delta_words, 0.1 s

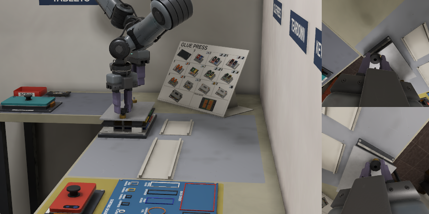R -134 459 1757, 0 100 0, -83 0 -55, 30. L -91 415 2006, 0 100 0, 53 0 -85, 30. Base. Camera 556, 0 25 97, 100 1 0

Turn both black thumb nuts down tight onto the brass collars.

R right 1 tipaway 0 close 30 L left 10 up 12 near 20 ccw 12 close 30 B500500500
